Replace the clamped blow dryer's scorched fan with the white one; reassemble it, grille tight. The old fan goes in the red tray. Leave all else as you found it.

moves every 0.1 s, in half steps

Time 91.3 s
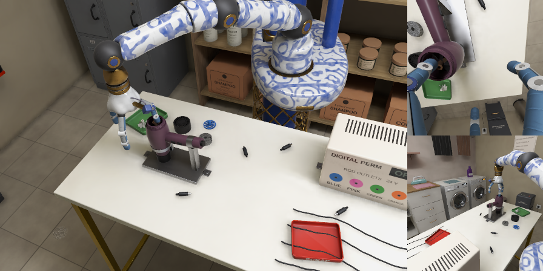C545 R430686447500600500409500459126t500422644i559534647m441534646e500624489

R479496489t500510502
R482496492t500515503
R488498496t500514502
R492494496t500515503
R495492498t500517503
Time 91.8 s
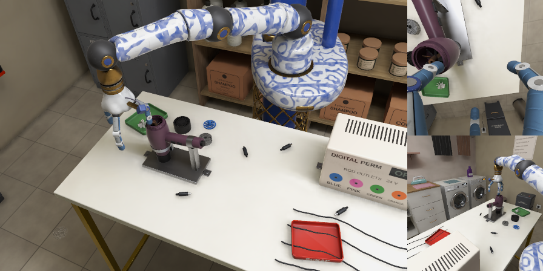C545 R427684445500600500409500459118t500434647i559534647m441534646e495632489

R502490499t500502500
R507488502t500499500
R515488505t500496499
R525486510t500496500
R531486514
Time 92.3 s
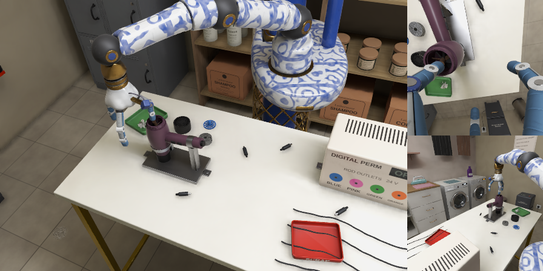C545 R431681447500600500409499459119t500433647i559534647m441534646e499624489

R518492521t500498500
R505496524
R497500516502500499500
hold
hold
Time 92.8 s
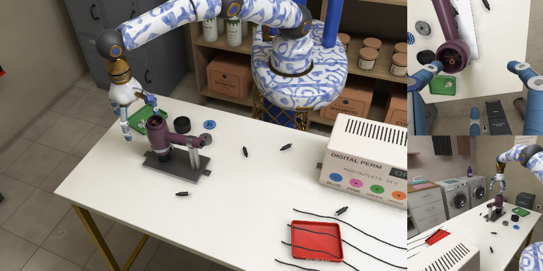C545 R432681451500600500409500459120t500432647i559534647m441534646e503617491

hold
R505504496
R509510490
R507518491
R501522497
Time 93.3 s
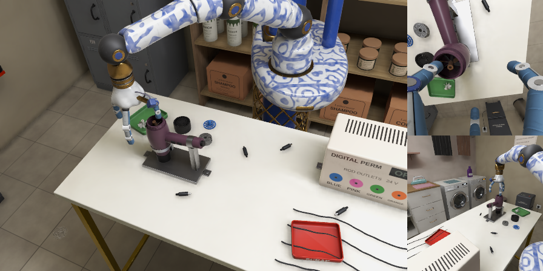C545 R434684449500600500409500459120t500432647i559534647m441534646e503617490

R498520501
R498512501
R493504503
R487500505
R484500504
